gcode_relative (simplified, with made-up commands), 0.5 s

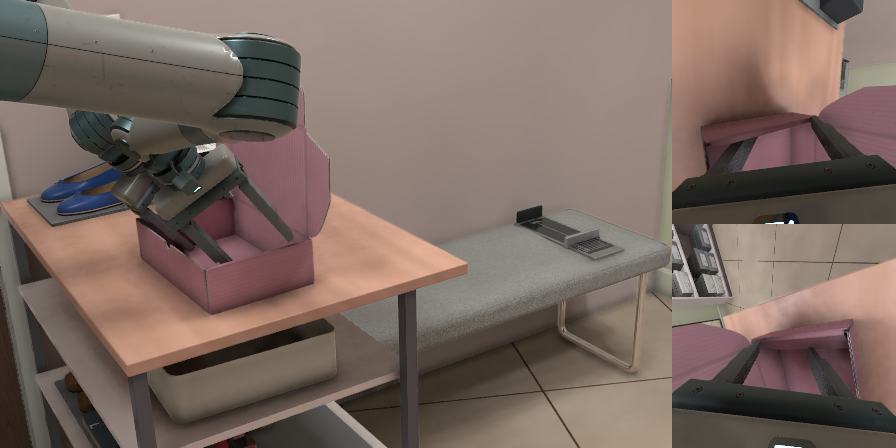R 591 65 811, 58 0 -81, -78 28 -56, 86. L 572 288 795, 62 18 -76, 73 23 65, 98. Base. Camera 178 -1142 1331, 38 85 -36, 90 -42 -5

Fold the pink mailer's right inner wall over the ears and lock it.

T1 G91 G1 X10.7 Y-11.8 Z-4.4 A-7.0 B-1.6 C8.4 S89.6
T2 G91 G1 X-0.8 Y1.3 Z-0.3 A0.0 B0.0 C0.0 S97.5
